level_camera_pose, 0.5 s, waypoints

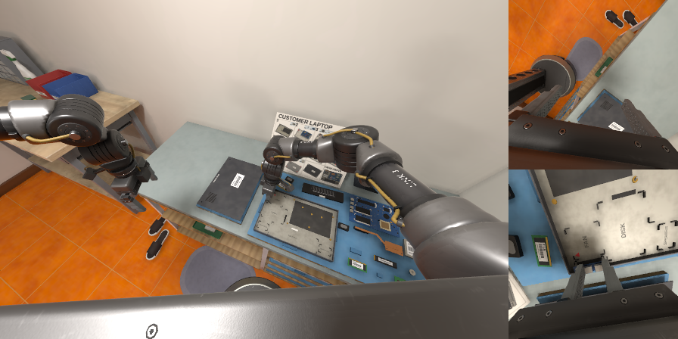R 73 699 409, 0 100 0, -37 0 -93, 32. L -359 493 297, 0 100 0, -5 0 100, 110. Base. Camera 1582, 0 78 63, 100 0 0
R518675352500600500463500407032 L410623324500600500495500600110 B500500500

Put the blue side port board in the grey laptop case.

R519680352500600500463500407023
